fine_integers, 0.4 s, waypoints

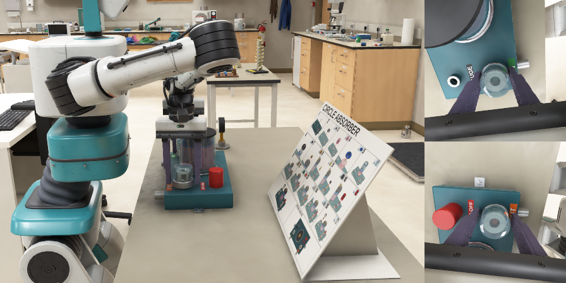R 279 -68 69, -1 0 -100, -99 17 1, 66. L 303 191 69, 0 0 -100, -99 12 0, 55. Base. Camera 214 -1178 506, 12 95 -29, 99 -13 -1
27882,-6813,6856,20233,-24002,-83,6599,30329,19077,6892,20829,-23471,-36,5454,0,0,0

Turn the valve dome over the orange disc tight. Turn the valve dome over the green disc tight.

27957,-6834,6793,22116,-22354,13,4700,30328,19073,6893,20821,-23481,-33,4705,-11,-2,2
